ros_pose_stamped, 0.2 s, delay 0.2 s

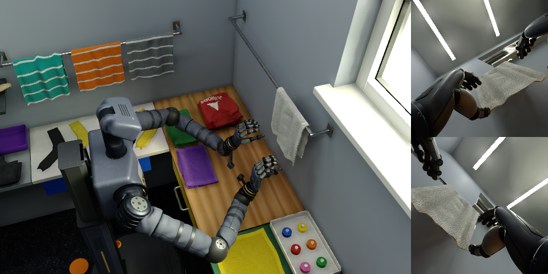R 661 -121 1103, 92 -5 39, -38 10 92, 60, tips 15 9 124, 21 84 126, 4 85 125, -13 85 122, -28 87 109. L 656 67 1103, 88 -28 38, 43 17 -89, 60, tips 15 -9 125, 21 -84 125, 4 -84 126, -13 -84 121, -28 -87 109. Base. Camera 108 -1082 2397, 18 67 -73, 96 -26 -1
right_pose: {position: {x: 0.6607, y: -0.1205, z: 1.1033}, orientation: {x: 0.386, y: 0.395, z: 0.549, w: 0.627}}
right_gripper: {position: 0.0602}
right_thumb: {thumb_x: 0.0151, thumb_y: 0.0093, thumb_z: 0.1241}
right_index: {index_x: 0.0209, index_y: 0.0844, index_z: 0.1255}
right_middle: {middle_x: 0.0040, middle_y: 0.0846, middle_z: 0.1252}
right_ring: {ring_x: -0.0126, ring_y: 0.0845, ring_z: 0.1215}
right_little: {little_x: -0.0279, little_y: 0.0871, little_z: 0.1091}
left_pose: {position: {x: 0.6561, y: 0.0667, z: 1.1035}, orientation: {x: -0.259, y: 0.495, z: -0.590, w: 0.583}}
left_gripper: {position: 0.0600}
left_thumb: {thumb_x: 0.0150, thumb_y: -0.0093, thumb_z: 0.1246}
left_index: {index_x: 0.0211, index_y: -0.0844, index_z: 0.1255}
left_middle: {middle_x: 0.0037, middle_y: -0.0842, middle_z: 0.1255}
left_ring: {ring_x: -0.0125, ring_y: -0.0845, ring_z: 0.1215}
left_little: {little_x: -0.0278, little_y: -0.0866, little_z: 0.1090}
base: {forward: 0.0000, left: 0.0000, turn_left: 0.000}

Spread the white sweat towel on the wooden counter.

right_pose: {position: {x: 0.6940, y: -0.1183, z: 1.0993}, orientation: {x: 0.386, y: 0.395, z: 0.549, w: 0.627}}
right_thumb: {thumb_x: 0.0152, thumb_y: 0.0093, thumb_z: 0.1241}
right_index: {index_x: 0.0208, index_y: 0.0846, index_z: 0.1255}
right_middle: {middle_x: 0.0041, middle_y: 0.0847, middle_z: 0.1252}
right_ring: {ring_x: -0.0126, ring_y: 0.0847, ring_z: 0.1215}
right_little: {little_x: -0.0277, little_y: 0.0862, little_z: 0.1090}
left_pose: {position: {x: 0.6894, y: 0.0683, z: 1.1039}, orientation: {x: -0.259, y: 0.497, z: -0.585, w: 0.587}}
left_gripper: {position: 0.0601}
left_thumb: {thumb_x: 0.0151, thumb_y: -0.0091, thumb_z: 0.1246}
left_index: {index_x: 0.0211, index_y: -0.0846, index_z: 0.1255}
left_middle: {middle_x: 0.0037, middle_y: -0.0843, middle_z: 0.1255}
left_ring: {ring_x: -0.0125, ring_y: -0.0847, ring_z: 0.1215}
left_little: {little_x: -0.0277, little_y: -0.0868, little_z: 0.1090}
